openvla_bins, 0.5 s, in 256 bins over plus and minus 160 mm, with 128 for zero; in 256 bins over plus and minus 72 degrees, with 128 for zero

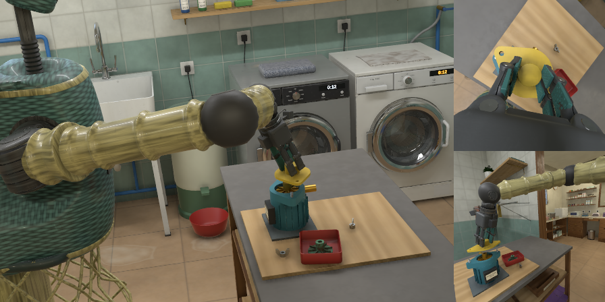R 183 38 1856, 42 77 48, 47 27 -84, 40. Camera 934, -9 -93 -36

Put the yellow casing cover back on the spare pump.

119 139 140 128 127 128 69
